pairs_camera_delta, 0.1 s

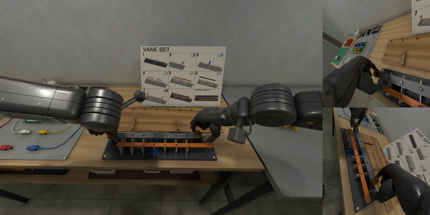R 143 97 434, 0 74 67, -70 -48 53, 26, tips 15 20 124, 14 79 126, 6 44 74, -10 40 66, -22 39 59. L -177 95 437, 0 74 67, 70 48 -53, 26, tips 15 -21 125, 15 -79 126, 6 -43 74, -10 -40 66, -21 -40 59. Base. Head 0 32. Camera 1264, 0 -74 -67

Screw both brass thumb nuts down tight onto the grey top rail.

R: position x=+1 y=+1 z=-1 rotation rx=-0.1 ry=+0.0 rz=+0.1 grip=-15 thumb thumb_x=+0 thumb_y=+1 thumb_z=+0 index index_x=+3 index_y=-15 index_z=-2 middle middle_x=+0 middle_y=+0 middle_z=+0 ring ring_x=+0 ring_y=+0 ring_z=+0 little little_x=+0 little_y=+0 little_z=+0 | L: position x=+2 y=+0 z=-1 rotation rx=+0.0 ry=+0.2 rz=+0.1 grip=-15 thumb thumb_x=+0 thumb_y=+0 thumb_z=+0 index index_x=+2 index_y=+15 index_z=-2 middle middle_x=+0 middle_y=+0 middle_z=+0 ring ring_x=+0 ring_y=+0 ring_z=+0 little little_x=+0 little_y=+0 little_z=+0 | base forward=+0 left=+0 turn_left=+0.0
